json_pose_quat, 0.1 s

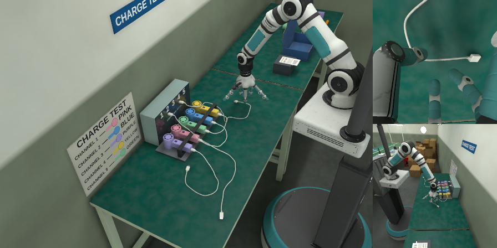R 554 -46 86, -6 1 -100, 53 -85 -4, 42, tips 0 -30 147, 112 -36 130, 17 23 147, -17 24 146, -113 -36 129. Base. Camera -248 1257 1218, 53 -54 -65, -75 -65 -7
{"arm": {"position": [0.554, -0.046, 0.086], "rotation": [0.012, -0.961, -0.276, 0.028], "gripper": 0.042, "thumb": [0.000, -0.030, 0.147], "index": [0.112, -0.036, 0.130], "middle": [0.017, 0.023, 0.147], "ring": [-0.017, 0.024, 0.146], "little": [-0.113, -0.036, 0.129]}, "base": [0.000, 0.000, 0.000]}

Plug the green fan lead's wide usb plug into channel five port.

{"arm": {"position": [0.565, -0.044, 0.086], "rotation": [0.025, -0.890, -0.454, 0.028], "gripper": 0.043, "thumb": [0.000, -0.029, 0.147], "index": [0.113, -0.037, 0.129], "middle": [0.017, 0.024, 0.147], "ring": [-0.017, 0.024, 0.147], "little": [-0.112, -0.037, 0.129]}}
